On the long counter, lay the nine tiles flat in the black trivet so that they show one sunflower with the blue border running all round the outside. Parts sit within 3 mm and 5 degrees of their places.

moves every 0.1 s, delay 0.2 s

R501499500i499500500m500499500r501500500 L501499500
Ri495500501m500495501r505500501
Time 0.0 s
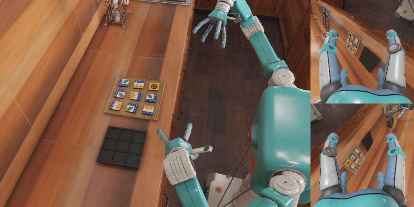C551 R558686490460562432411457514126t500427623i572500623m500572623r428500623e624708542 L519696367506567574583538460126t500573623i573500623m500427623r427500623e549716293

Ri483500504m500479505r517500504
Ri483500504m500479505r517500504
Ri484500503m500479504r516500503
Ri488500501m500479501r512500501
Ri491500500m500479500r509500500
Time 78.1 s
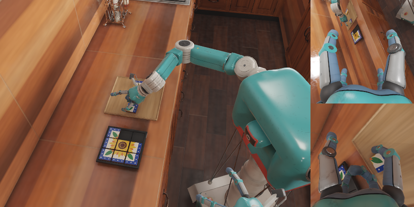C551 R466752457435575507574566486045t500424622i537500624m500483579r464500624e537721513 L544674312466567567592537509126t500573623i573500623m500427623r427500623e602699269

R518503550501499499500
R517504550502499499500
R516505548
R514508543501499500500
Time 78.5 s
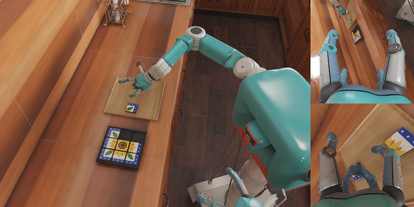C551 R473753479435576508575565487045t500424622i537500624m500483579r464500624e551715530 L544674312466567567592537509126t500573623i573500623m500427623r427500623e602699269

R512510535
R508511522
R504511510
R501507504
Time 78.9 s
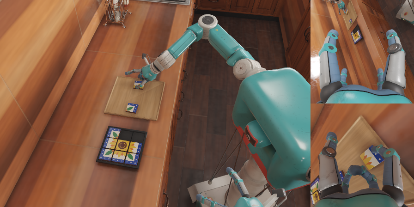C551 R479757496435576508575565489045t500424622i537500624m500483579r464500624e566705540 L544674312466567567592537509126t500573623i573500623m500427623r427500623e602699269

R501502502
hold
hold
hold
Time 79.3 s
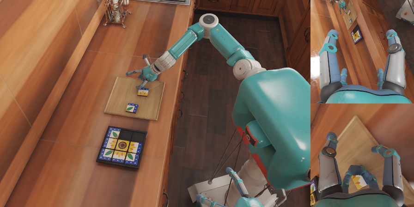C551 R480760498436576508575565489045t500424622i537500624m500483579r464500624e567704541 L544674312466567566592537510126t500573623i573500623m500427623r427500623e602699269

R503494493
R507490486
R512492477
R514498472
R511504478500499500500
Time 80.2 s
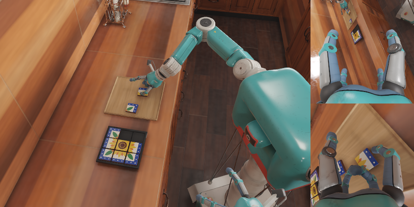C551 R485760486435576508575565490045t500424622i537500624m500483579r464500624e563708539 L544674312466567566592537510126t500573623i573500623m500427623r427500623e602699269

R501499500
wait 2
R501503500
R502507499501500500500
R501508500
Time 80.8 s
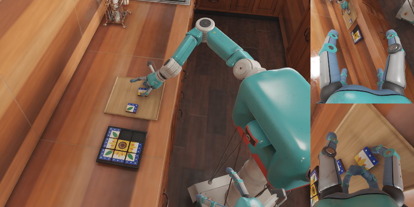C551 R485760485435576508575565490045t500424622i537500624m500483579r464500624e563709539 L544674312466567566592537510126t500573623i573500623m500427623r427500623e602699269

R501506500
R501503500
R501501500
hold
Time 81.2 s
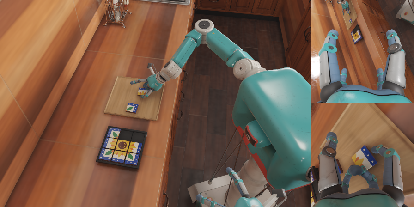C551 R486764485436576508575565490045t500424622i537500624m500483579r464500624e563711539 L544674312466567566592537510126t500573623i573500623m500427623r427500623e602699269

hold
hold
Ri495500501r505500501
hold
Ri495500501r505500501
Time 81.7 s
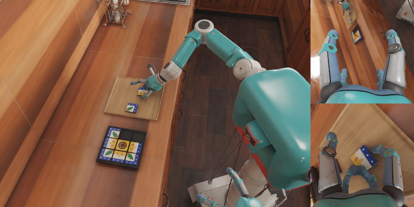C551 R486764485436576508575565490045t500424622i537500624m500483579r464500624e563711538 L544674312466567566592537510126t500573623i573500623m500427623r427500623e602699269

Ri494500500r506500500
Ri493500500r507500500
Ri493500499r507500499
Ri493500499r507500499
hold
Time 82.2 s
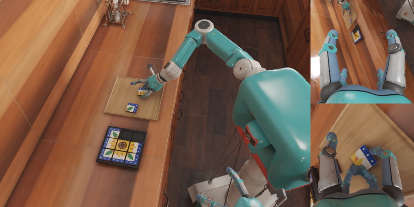C551 R486764485436576508575565490045t500424622i531500625m500483579r469500625e563711538 L544674312466567566592537510126t500573623i573500623m500427623r427500623e602699269

hold
R500490498
R499481493
R495477478500501500500
R491478463
R488482455500501500500
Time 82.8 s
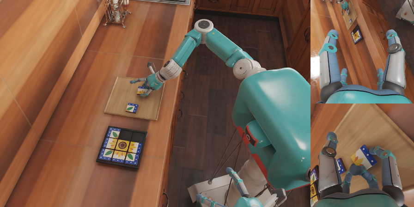C551 R485759483436576508575565490045t500424622i531500625m500483579r469500625e562710538 L544674312466567566592537510126t500573623i573500623m500427623r427500623e602699269

R487487452
R487491451500501500500
R488493451
R488495450500501501500
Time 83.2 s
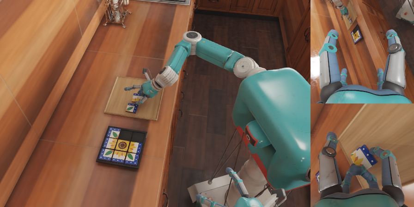C551 R480754465436576509576565489045t500424622i531500625m500483579r469500625e546718526 L544674312466567566592537510126t500573623i573500623m500427623r427500623e602699269

R487497450
R487499450499501500500
R488500451499502500500
R490503457
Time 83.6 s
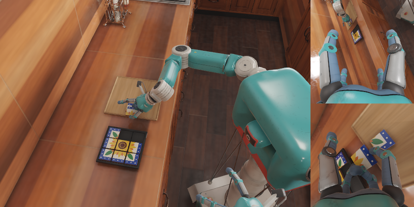C551 R474752443436576510575565488045t500424622i531500625m500483579r469500625e533723505 L544674312466567566592537510126t500573623i573500623m500427623r427500623e602699269

R491507464
R495509478
R498509490
R500506497
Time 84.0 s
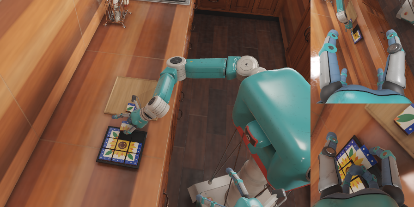C551 R469754424436576511575565486045t500424622i531500625m500483579r469500625e526725486 L544674312466567566592537510126t500573623i573500623m500427623r427500623e602699269

hold
hold
hold
hold
R501501500
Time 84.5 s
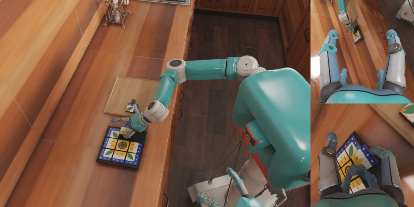C551 R469757421436576511575565486045t500424622i531500625m500483579r469500625e526727483 L544674312466567566592537510126t500573623i573500623m500427623r427500623e602699269

R502504500
R502506500
R501505501
R501502501
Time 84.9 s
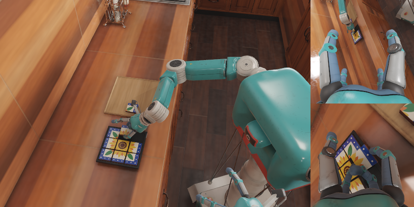C551 R469759421436576511575565486045t500424622i531500625m500483579r469500625e526727484 L544674312466567566592537510126t500573623i573500623m500427623r427500623e602699269

R501500500
R501499500
hold
hold
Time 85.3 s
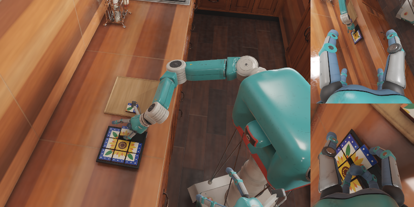C551 R469760421436576511575565486045t500424622i531500625m500483579r469500625e526728484 L544674312466567566592537510126t500573623i573500623m500427623r427500623e602699269

Ri506500500r494500500
Ri507500500r493500500
Ri507500500r493500500
Ri503500499r496500499
Ri500500499r500500499
Ri499500499r501500499
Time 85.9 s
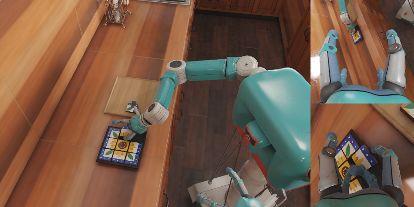C551 R469760421436576511575565486045t500424622i536500625m500483579r465500625e526728484 L544674312466567566592537510126t500573623i573500623m500427623r427500623e602699269

Ri499500499r501500499
hold
Ri500500499r500500499
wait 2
R500497500497501501500
R499496500494501501500
R498497496495500501500
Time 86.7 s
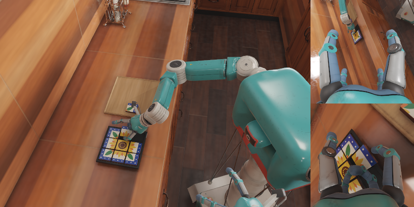C551 R469760421436576511575565486045t500424622i536500623m500483579r464500623e526728484 L544674312466567566592537510126t500573623i573500623m500427623r427500623e602699269

R499498491
R499499488
R499498490
R500498494
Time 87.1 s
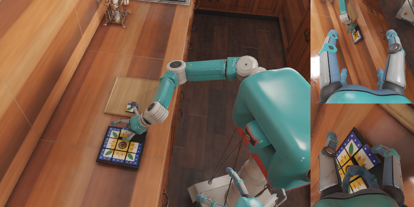C551 R468760418435576506574565482045t500424622i536500623m500483579r464500623e527729483 L544674312466567566592537510126t500573623i573500623m500427623r427500623e602699269

hold
R501499500
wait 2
R501494500
R501489502
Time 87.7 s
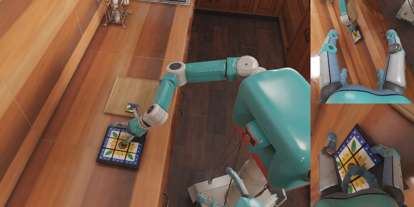C551 R467760416435576507574565482045t500424622i536500623m500483579r464500623e526729481 L544674312466567566592537510126t500573623i573500623m500427623r427500623e602699269

R502483508
R503481516
R504484529501501500500
R506489542502501499500
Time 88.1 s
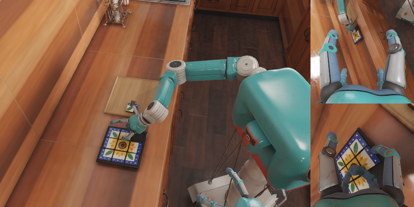C551 R468756417435576507574565482045t500424622i536500623m500483579r464500623e526727482 L544674312466567567592537510126t500573623i573500623m500427623r427500623e602699269

R507495548503501499500
R507499548503502499500
R507503548502502499500
R506506547502501500500
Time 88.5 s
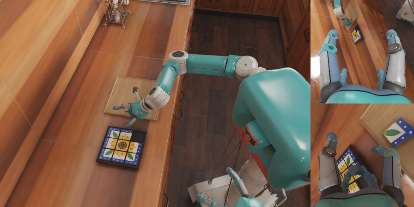C551 R470752436436576510574565483045t500424622i536500623m500483579r464500623e529724496 L544674312466567567592537510126t500573623i573500623m500427623r427500623e602699269

R505511540502501500500
R505514530
R503513517501501500500
R501510507
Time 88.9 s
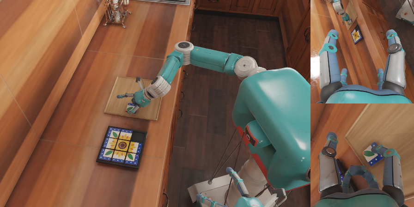C551 R472755453437576513574565483045t500424622i536500623m500483579r464500623e536723512 L544674312466567566592537509126t500573623i573500623m500427623r427500623e602699269

R501506502
hold
R501499500
hold
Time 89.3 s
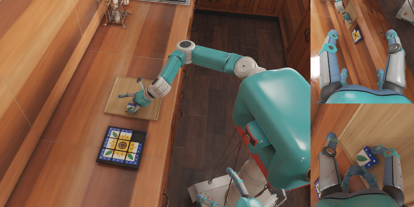C551 R473760458437576514574565483045t500424622i536500623m500483579r464500623e539725515 L544674312466567567592537510126t500573623i573500623m500427623r427500623e602699269

hold
R500503500500500499500
R501507501
R501508501
R501506500
R501503500
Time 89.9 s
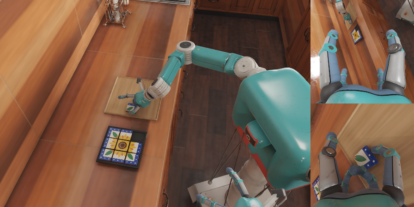C551 R473762458438577514575564483045t500424622i536500623m500483579r464500623e539725515 L544674312466567566592537510126t500573623i573500623m500427623r427500623e602699269

R501501500
hold
hold
hold
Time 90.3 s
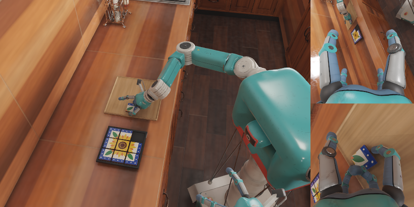C551 R473764458437577514575564483045t500424622i536500623m500483579r464500623e539726515 L544674312466567566592537510126t500573623i573500623m500427623r427500623e602699269

Ri496500501r504500501
hold
Ri496500501r505500501
Ri494500500r506500500
Ri494500500r506500500
Ri494500500r506500500
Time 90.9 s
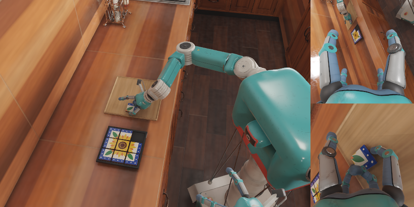C551 R473764458438577514575564483045t500424622i533500624m500483579r467500624e539727515 L544674312466567566592537510126t500573623i573500623m500427623r427500623e602699269

Ri494500500r507500500
Ri493500499
Rr507500499
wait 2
R501490499
R502480495
R505474481
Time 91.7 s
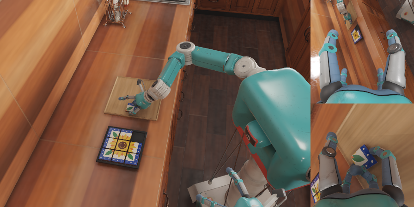C551 R473764458437577514575564483045t500424622i531500625m500483579r470500626e539726515 L544674312466567566592537510126t500573623i573500623m500427623r427500623e602699269

R509474466500499500500
R512480457500498500500
R513487453
R513492451500499500500
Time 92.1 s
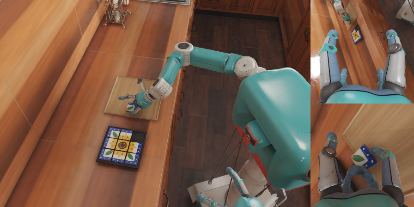C551 R475755450438577514575564483045t500424622i531500625m500483579r470500626e535724510 L544674312466567566592537510126t500573623i573500623m500427623r427500623e602699269

R513497452500499500500
R512503457500498500500
R510507465
R506510479
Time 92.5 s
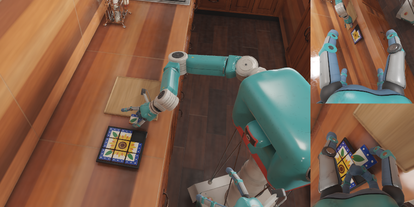C551 R480752429437577513575564485045t500424622i531500625m500483579r470500626e528724492 L544674312466567566592537510126t500573623i573500623m500427623r427500623e602699269

R503510491e501511493
R502506498
hold
R501499500
